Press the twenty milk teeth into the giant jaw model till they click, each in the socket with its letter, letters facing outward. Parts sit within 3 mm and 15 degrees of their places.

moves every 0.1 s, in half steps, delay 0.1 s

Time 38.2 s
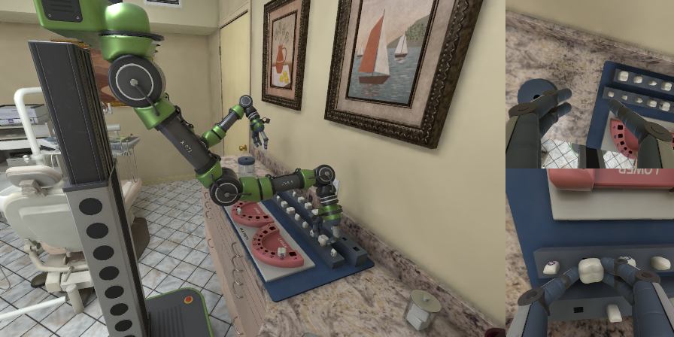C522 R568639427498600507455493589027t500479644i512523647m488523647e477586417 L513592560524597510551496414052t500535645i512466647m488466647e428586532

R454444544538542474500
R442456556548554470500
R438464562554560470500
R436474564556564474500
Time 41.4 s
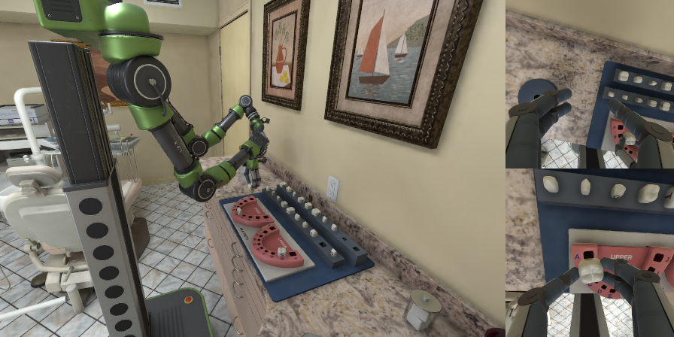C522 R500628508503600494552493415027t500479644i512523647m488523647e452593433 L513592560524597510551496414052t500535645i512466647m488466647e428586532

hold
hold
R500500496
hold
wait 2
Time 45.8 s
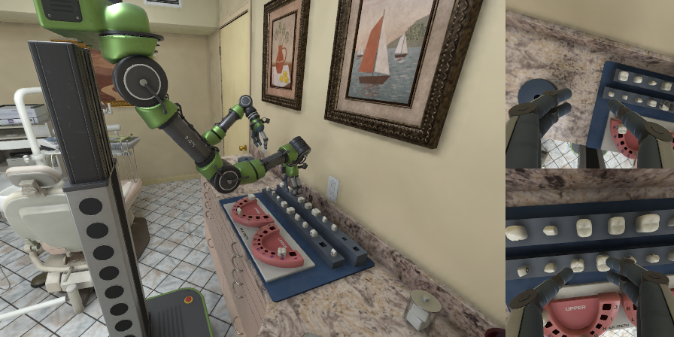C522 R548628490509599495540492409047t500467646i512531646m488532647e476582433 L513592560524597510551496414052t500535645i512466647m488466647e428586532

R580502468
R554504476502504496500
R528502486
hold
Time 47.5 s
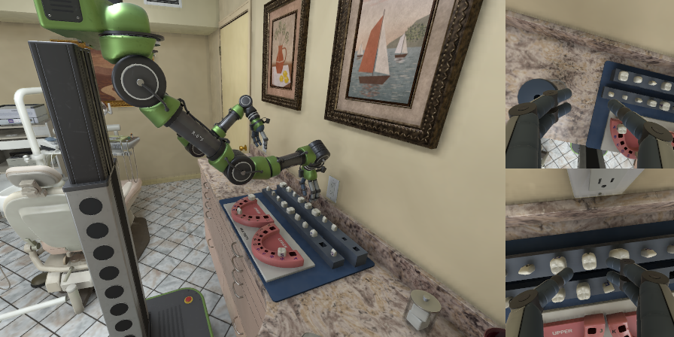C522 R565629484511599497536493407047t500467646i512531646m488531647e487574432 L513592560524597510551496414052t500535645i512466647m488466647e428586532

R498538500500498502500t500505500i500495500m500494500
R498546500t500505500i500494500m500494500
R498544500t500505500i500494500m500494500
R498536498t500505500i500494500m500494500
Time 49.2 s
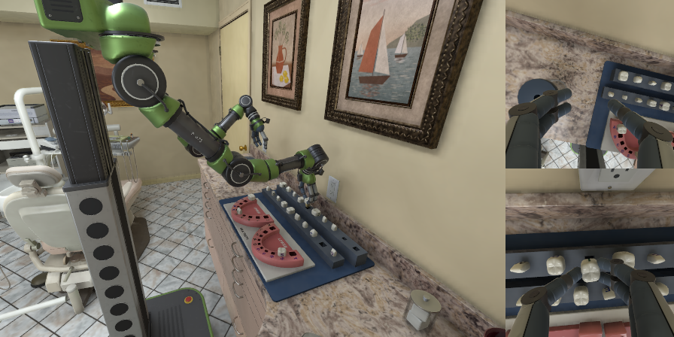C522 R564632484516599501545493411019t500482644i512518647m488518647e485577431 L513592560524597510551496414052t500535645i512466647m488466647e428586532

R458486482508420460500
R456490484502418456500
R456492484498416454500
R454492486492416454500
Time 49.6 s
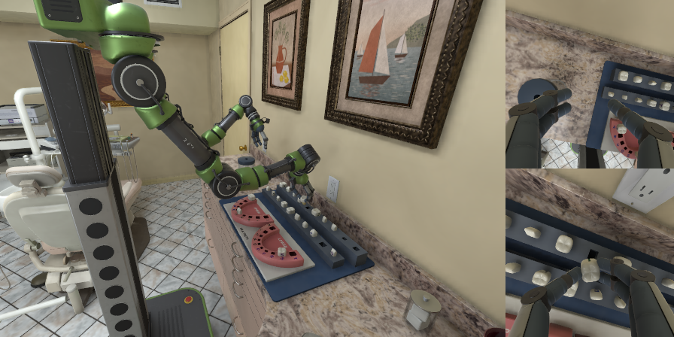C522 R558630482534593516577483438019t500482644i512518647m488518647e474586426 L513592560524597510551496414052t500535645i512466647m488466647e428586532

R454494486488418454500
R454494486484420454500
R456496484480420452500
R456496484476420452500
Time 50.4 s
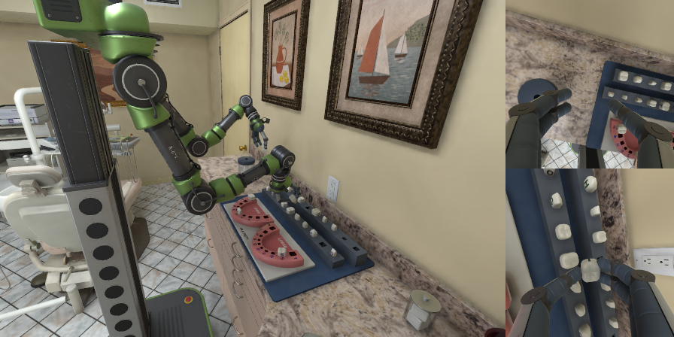C522 R544628478551575542572436527019t500482644i512518647m488518647e454596419 L513592560524597510551496414052t500535645i512466647m488466647e428586532

R456496486454424462500
R454496486452426466500
R454496486450426468500
R456494486448424472500
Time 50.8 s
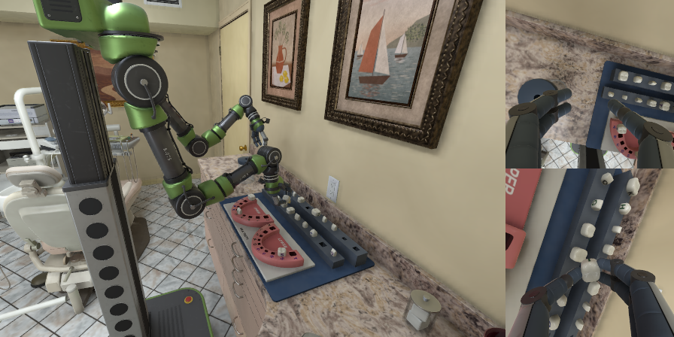C522 R535627475548575545530437572019t500482644i512518647m488518647e444599416 L513592560524597510551496414052t500535645i512466647m488466647e428586532

R456496486446424478500
R458496486446424482500
R458496488446424486500
R458498488446422490500
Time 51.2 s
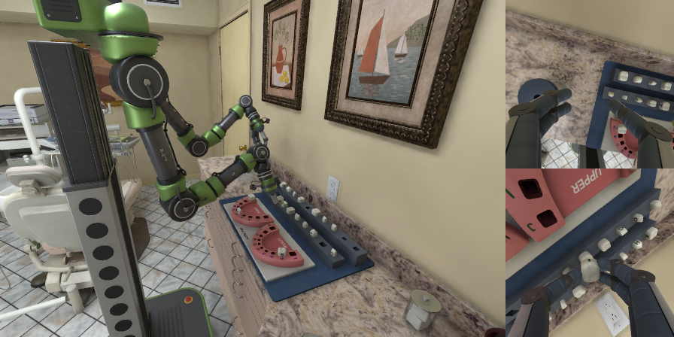C522 R529627473541581542491458590019t500482644i512518647m488518647e440599414 L513592560524597510551496414052t500535645i512466647m488466647e428586532

R458498488446422494500
R458498488448420500500
R460496488450420504500
R460498488452418508500
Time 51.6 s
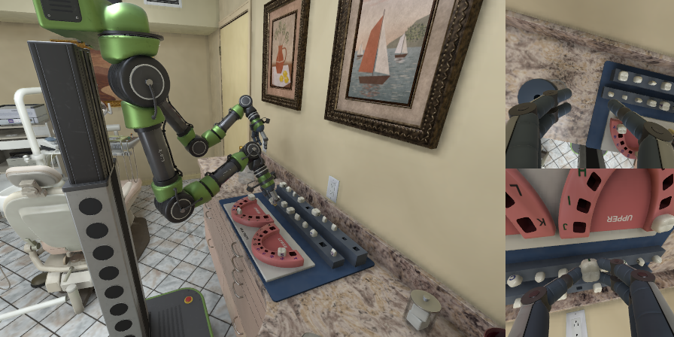C522 R522627471528591530448488585019t500482644i512518647m488518647e437600413 L513592560524597510551496414052t500535645i512466647m488466647e428586532

R462498488454418512500
R462500490456416516500
R462500490460416518500
R464500490464418522500
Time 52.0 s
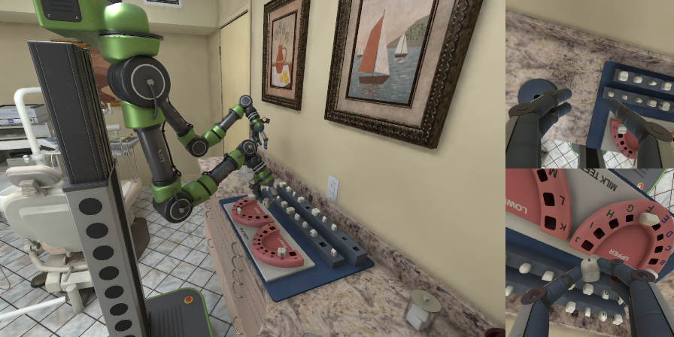C522 R515627469511598513415503552019t500482644i512518647m488518647e436600413 L513592560524597510551496414052t500535645i512466647m488466647e428586532

R466502490470422524500
R472502492478436520500
R480504492484454516500
R488502494492474510500
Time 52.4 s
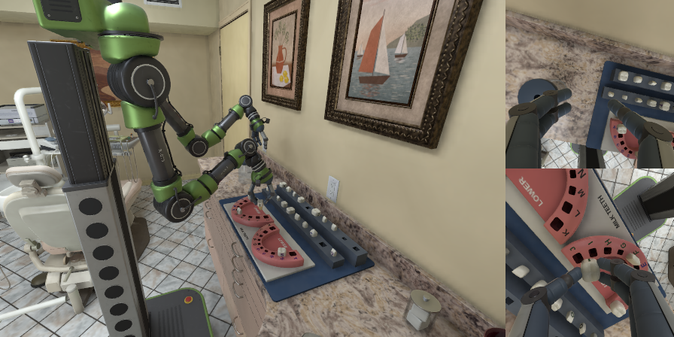C522 R509627468496600496400497509019t500482644i512518647m488518647e437600413 L513592560524597510551496414052t500535645i512466647m488466647e428586532

hold
R496498498
hold
hold
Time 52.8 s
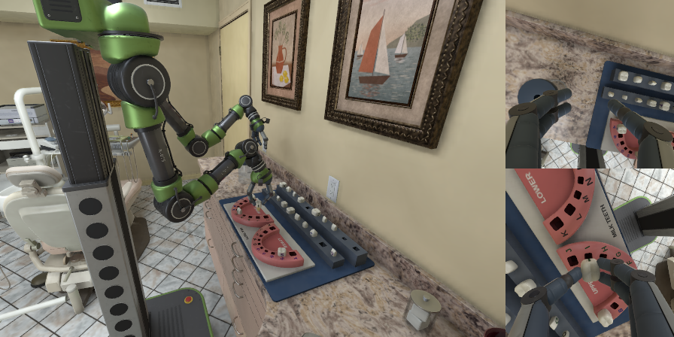C522 R508628467493599492400493498019t500482644i512518647m488518647e437600413 L513592560524597510551496414052t500535645i512466647m488466647e428586532

hold
R498512500t500522490i500478490m500478490
R498526500
R498540500498500502500
R498548500
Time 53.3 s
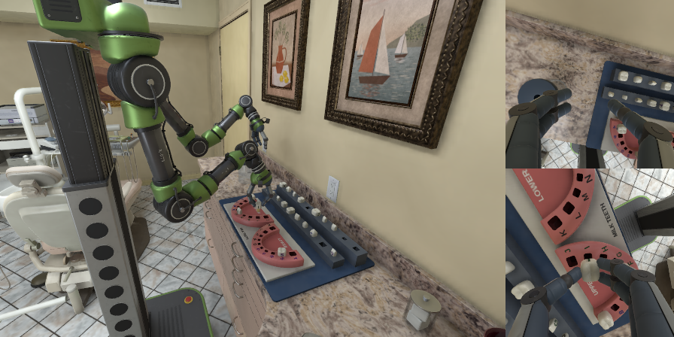C522 R508630467493599492400493498019t500482644i512518646m488517646e437600413 L513592560524597510551496414052t500535645i512466647m488466647e428586532

R498548498
R498542498
R498536498
R498532498
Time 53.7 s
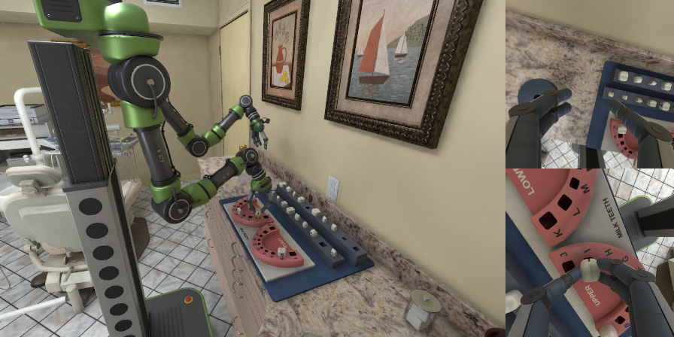C522 R508639467492599491400492498019t500482644i512518646m488517646e435600412 L513592560524597510551496414052t500535645i512466647m488466647e428586532

R498530498
R500528498
R500524500
R500526500
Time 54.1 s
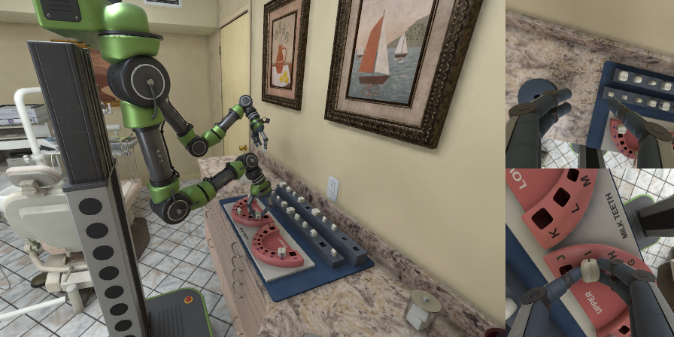C522 R508642467492599491400492498019t500482644i512518646m488517646e435600411 L513592560524597510551496414052t500535645i512466647m488466647e428586532

hold
Rt500524489i500480493m500479493
hold
hold
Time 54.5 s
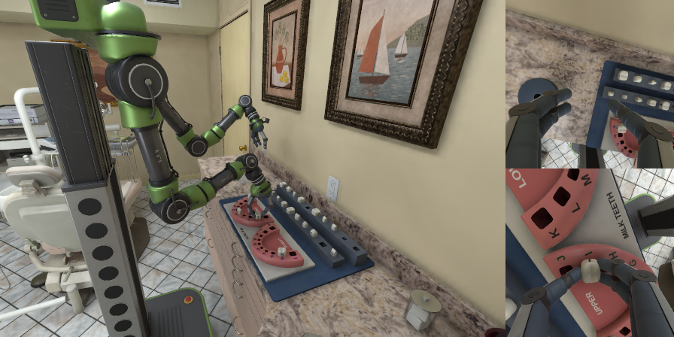C522 R508643467492599491400492498019t500483643i512519646m488518646e435600411 L512592560524597510551496414052t500535645i512466647m488466647e428586532

R496522498
hold
R496518498t500512496i500489497m500489497
R496510498t500501500i500499500m500499500
R496504498t500499500i500501500m500501500
R496500500t500498500i500502500m500502500
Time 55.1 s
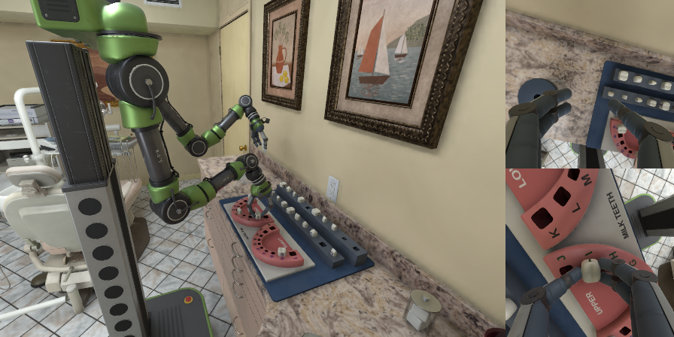C522 R508643467492599491400492498021t500482644i512520646m488519646e435600411 L513592560524597510551496414052t500535645i512466647m488466647e428586532

R496490500t500497500i500503500m500503500
R496476500t500491500i500508500m500509500
R506458504t500484501i500513500m500513500
R522444512498496500500t500488501i500510500
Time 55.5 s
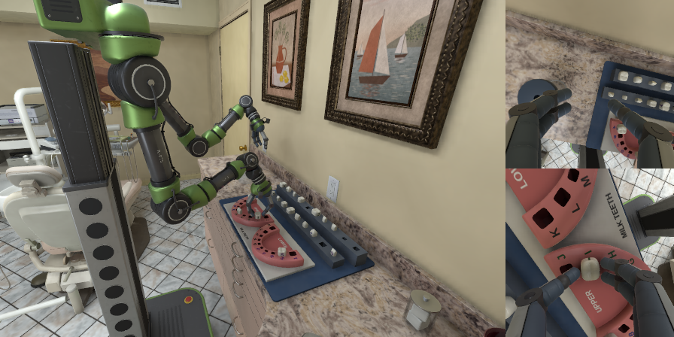C522 R508641467492599491400492498033t500475644i512526646m488525646e435600411 L513592560524597510551496414052t500535645i512466647m488466647e428586532

R548442528498490500500t500493501
R578448544496484500500t500498501m500502501
R600460558496480500500
R614470566494478498500
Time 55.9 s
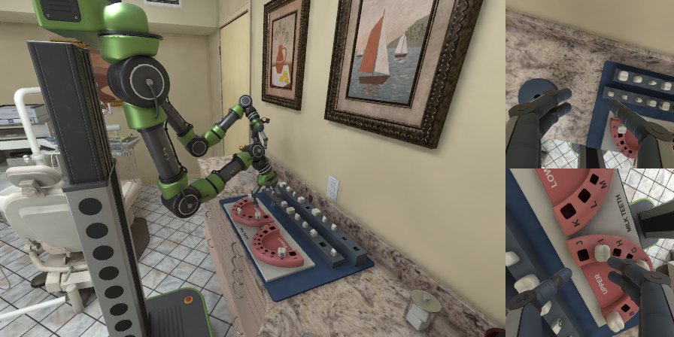C522 R519631474492599488401491491051t500465645i512533646m488534647e446597421 L513592560524597510551496414052t500535645i512466647m488466647e428586532

R616478568494476498500
R618484568496476496500
R616488566496476496500
R614492566496476496500
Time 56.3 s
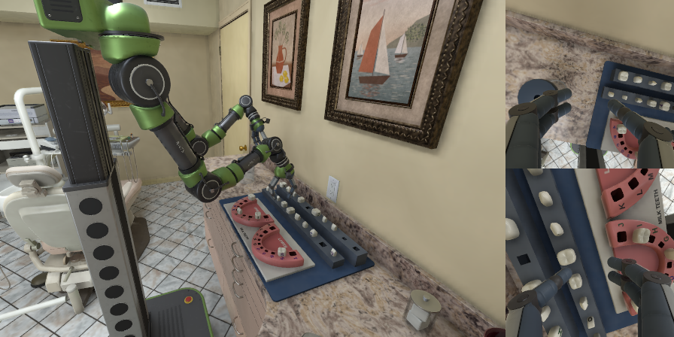C522 R537629484495599484403491479051t500465646i512534646m488534647e458592431 L513592560524597510551496414052t500535645i512466647m488466647e428586532

R606496562496478496500
R596500556498480496500
R576504544500484496500
R552506530500488496500
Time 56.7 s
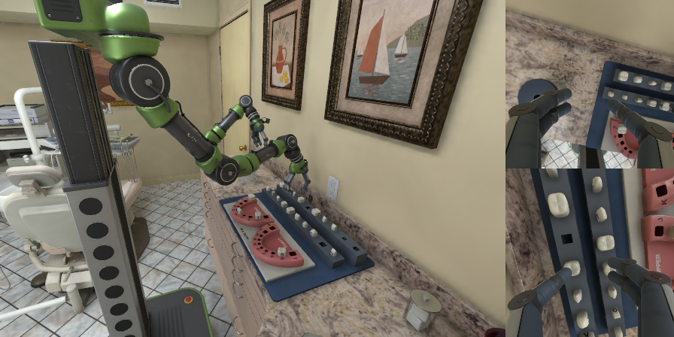C522 R556628496498598481406492466051t500465646i512534646m488534647e475578444 L513592560524597510551496414052t500535645i512466647m488466647e428586532

R530506516
R512502506
hold
hold
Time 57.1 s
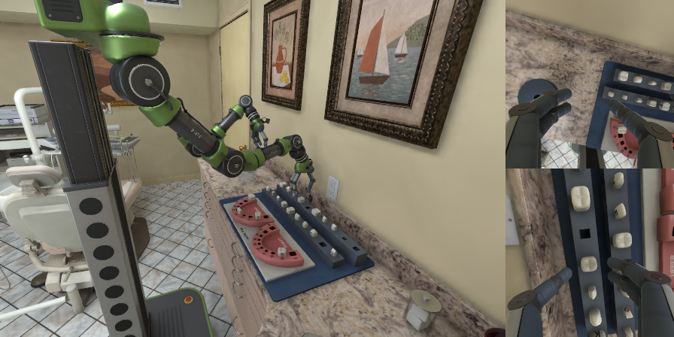C522 R560629498500598481407493464051t500465646i512534646m488534647e477575446 L513592560524597510551496414052t500535645i512466647m488466647e428586532

hold
R500510498500498500500t500505500i500496501m500494500
R500524498500496500500
R500538498t500505500i500495500m500494500
R498546498502496500500t500505500i500495500m500494500
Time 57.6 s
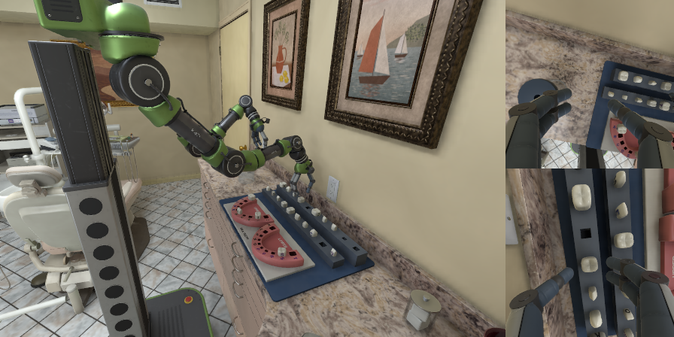C522 R560631498500598481407493463045t500469646i512531647m488530647e477575446 L513592560524597510551496414052t500535645i512466647m488466647e428586532

R498544498t500505500i500494500m500494500
R498538498t500505500i500495500m500494500
R498524498t500505500i500495500m500494500
Rt500505500i500495500m500494500
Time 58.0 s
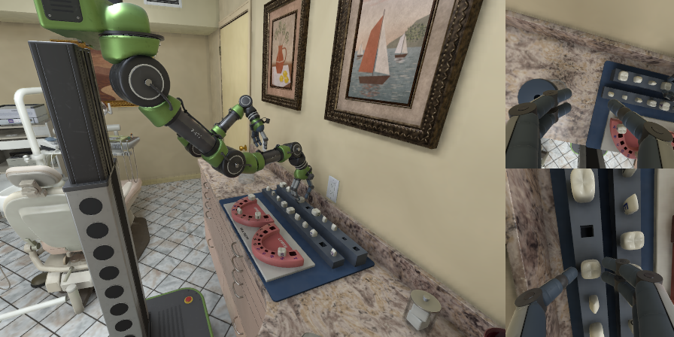C522 R560638498500598481408493461033t500474646i512525647m488523647e478575446 L513592560524597510551496414052t500535645i512466647m488466647e428586532

Rt500505500i500495500m500499500
Rt500505500i500495500
Rt500505498i500496499m500494498
R498498498t500514494i500489496m500486495
R498486498t500522490i500482493m500480493
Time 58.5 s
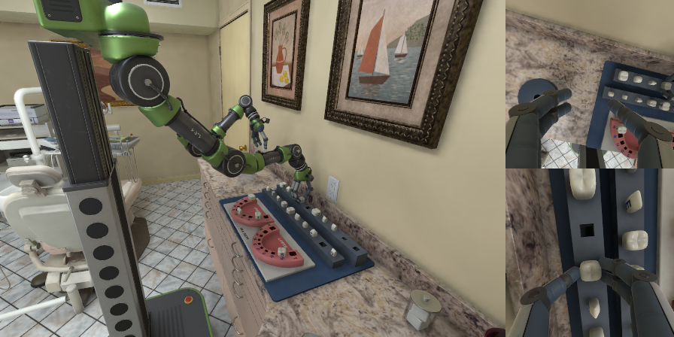C522 R560640499501598482408493461025t500479646i512521647m488521647e478574446 L513592560524597510551496414052t500535645i512466647m488466647e428586532

R498470498t500518493i500486495m500484495
R496458498506506502500
R490454496512514504500
R480462496526530510500i500486495
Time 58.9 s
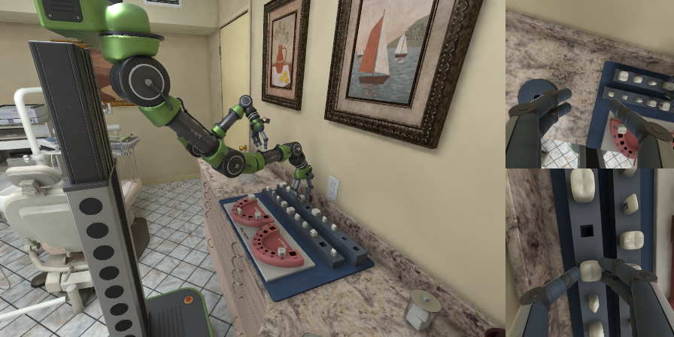C522 R560636499500598482408493462023t500480645i512520647m488520647e477575446 L513592560524597510551496414052t500535645i512466647m488466647e428586532

R472472494538544516500
R464480494550558522500
R460486492554564526500
R458488492554568528500
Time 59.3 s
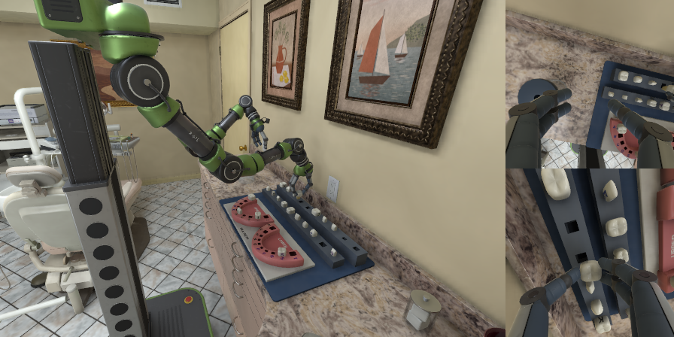C522 R556631499491600502402491481023t500480645i512520647m488520647e475579441 L513592560524597510551496414052t500535645i512466647m488466647e428586532

R456490494554568530500t500518493i500485495m500483494
R456492494552568532500t500517493m500484494
R454494496552570534500
R454496496550570536500i500486495
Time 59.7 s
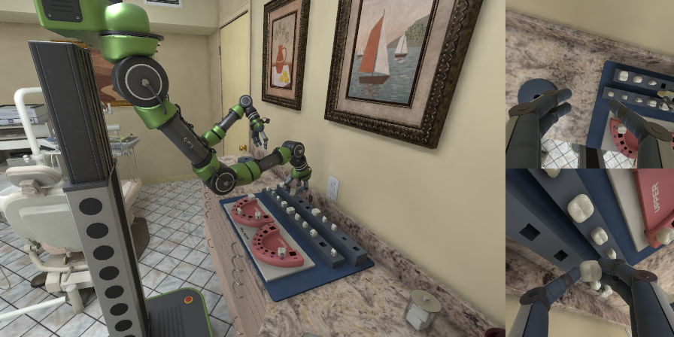C522 R549629499483591539404475516023t500480645i512520647m488520647e470586432 L513592560524597510551496414052t500535645i512466647m488466647e428586532

R452498496548572536500
R452498496544572538500
R450498498542572540500
R452498498542572542500
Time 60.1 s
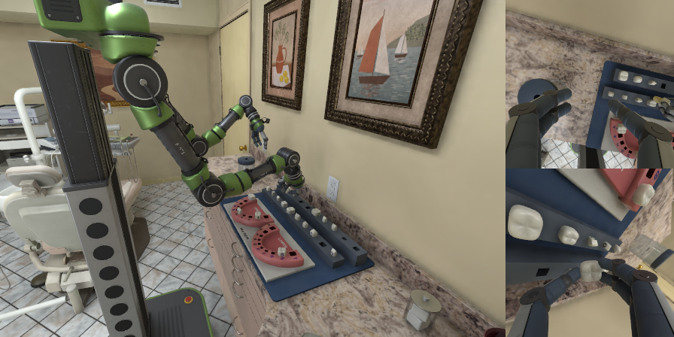C522 R541629499488572568425449541023t500480645i512520647m488520647e461592424 L513592560524597510551496414052t500535645i512466647m488466647e428586532

R450498498540572542500
R450498498538572544500
R448498500534572546500
R450498500532572548500
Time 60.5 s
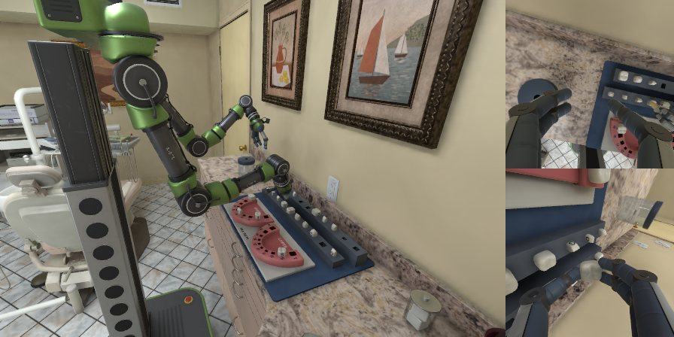C522 R534628499506553584461423551023t500480645i512520647m488520647e450597417 L513592560524597510551496414052t500535645i512466647m488466647e428586532

R448498502530572548500
R448498502528572550500
R448498502526572552500
R448498502524572554500
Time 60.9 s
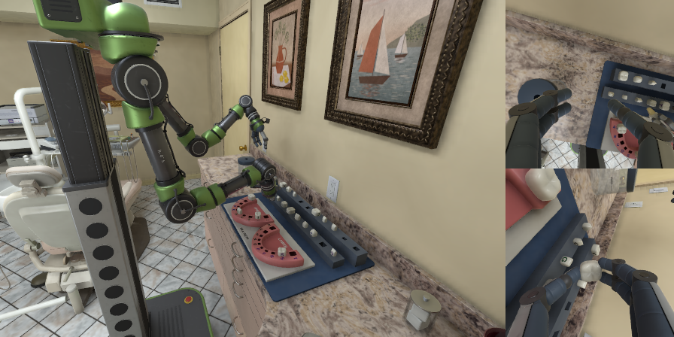C522 R526628500529543586505410543023t500480645i512520647m488520647e439600412 L513592560524597510551496414052t500535645i512466647m488466647e428586532

R448498504520572554500
R448496504518572556500t500519492i500483493m500482493
R450496504514572556500t500520491m500481493
R450496504512572558500t500523490i500481492m500479492
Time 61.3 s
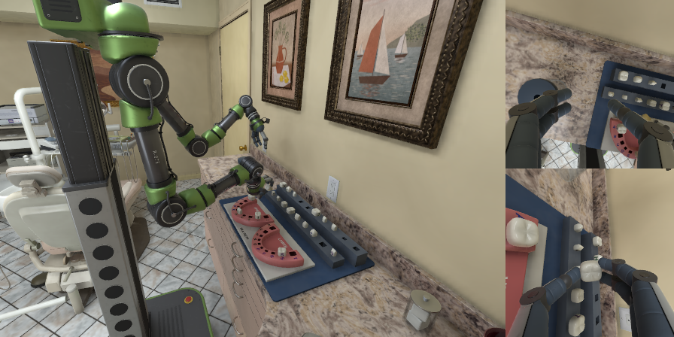C522 R518627500550545574547414521022t500480645i512520646m488519647e432600408 L513592560524597510551496414052t500535645i512466647m488466647e428586532

R450496504510570560500t500524489i500480492
R450496506506570562500
R450496506504568562500
R450496506500568562500
